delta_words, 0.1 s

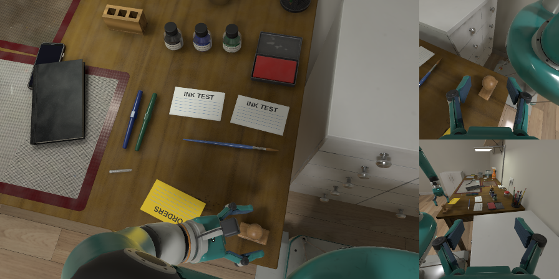R 534 480 263, -92 19 34, 34 -3 94, 96. L 37 666 44, 78 61 15, 20 0 -98, 72. Camera 716, -6 94 33, 100 6 0

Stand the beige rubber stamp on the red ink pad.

R right 0 L right 12 down 17 away 3 tipleft 1
